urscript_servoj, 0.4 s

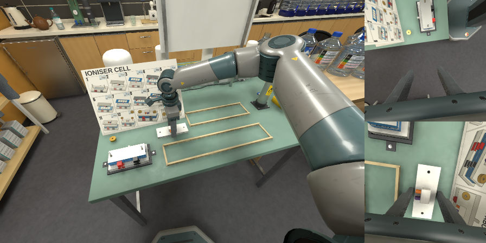R joints 100 16 -111 95 -82 71 -22, 596 -20 817, 0 0 -100, 99 14 0, 68. L joints 133 65 -104 110 -64 107 -34, 472 403 1115, 0 0 -100, -99 -15 0, 66. Torso joints 607. Base. Camera 136 -9 1334, 70 -9 -71, -13 -99 0
servoj([1.7404, 0.2725, -1.9335, 1.6653, -1.4343, 1.2416, -0.3753]) # right
rq_move(119) # right
servoj([2.3260, 1.1298, -1.8147, 1.9181, -1.1161, 1.8733, -0.5962]) # left
rq_move(123) # left
set_torso([0.607])
set_base([0.000, 0.000, 0.0000])

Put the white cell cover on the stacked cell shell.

servoj([1.7477, 0.2733, -1.9288, 1.6639, -1.4258, 1.2493, -0.3792]) # right
rq_move(163) # right
set_base([0.000, 0.000, 0.0004])
